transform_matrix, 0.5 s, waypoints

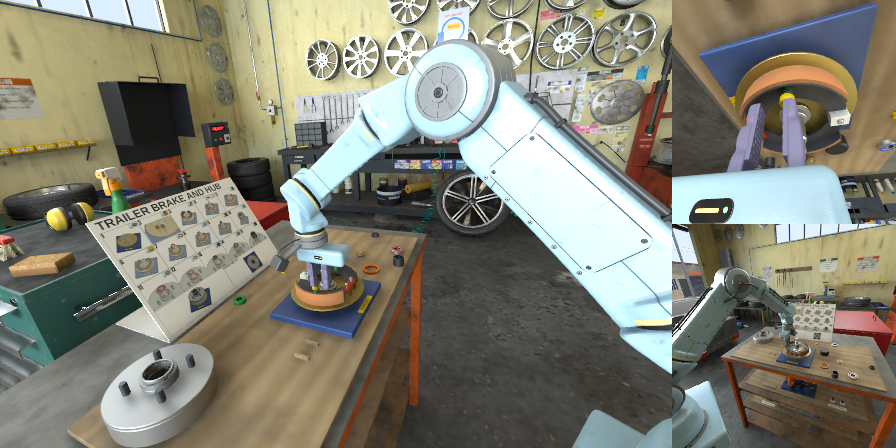R 635 87 106, 0 0 -100, 89 46 0, 20. Base. Camera 137 382 451, 76 -55 -36, -61 -79 -8
matrix: -0.458 0.889 0.002 0.635 0.889 0.458 -0.003 0.087 -0.003 0.000 -1.000 0.106; gripper: 0.020
base: 0.000 0.000 0.000

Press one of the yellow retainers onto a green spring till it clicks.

matrix: -0.458 0.889 0.002 0.634 0.889 0.458 -0.002 0.087 -0.003 0.001 -1.000 0.094
